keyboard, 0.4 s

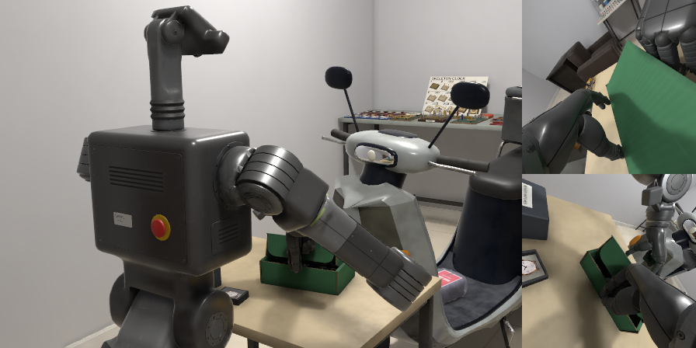R 64 552 1382, 0 100 -2, -3 2 100, 0, tips 16 41 124, 24 50 125, 6 49 124, -10 41 61, -21 40 55. L 131 562 1540, 9 100 -4, -92 10 39, 87, tips 16 4 124, 24 -99 126, 6 -97 125, -10 -40 66, -21 -39 59. Base. Camera 1407, -1 22 98, 100 4 0

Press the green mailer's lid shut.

L> a13 r25 s26 i1 j2 z2 thumb -1 0 0
